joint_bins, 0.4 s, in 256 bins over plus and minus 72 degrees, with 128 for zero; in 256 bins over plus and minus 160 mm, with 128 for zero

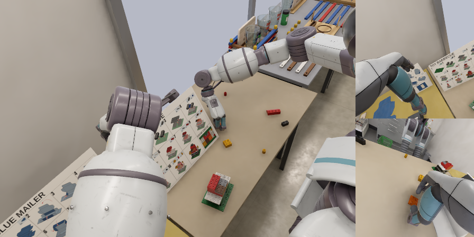R joints 78 40 -89 76 109 -84 -115, 613 -208 14, -1 0 -100, -83 56 1, 26, tips 24 26 133, 25 90 135, 9 54 93. L joints 105 80 -66 134 78 -86 53, 520 328 506, 0 0 -100, -100 0 0, 119, tips 22 14 152, 30 -130 154, 6 -130 154. Torso joints 534. Base. Camera 109 517 1052, 50 -46 -74, -76 -64 -12

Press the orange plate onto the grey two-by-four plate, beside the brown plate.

126 127 128 126 127 129 127 56 128 128 128 128 128 128 128 128 128 128 128 128 128 128 128 128 255 128 128 128 128 128 128 128 128 128 128 128 128 128
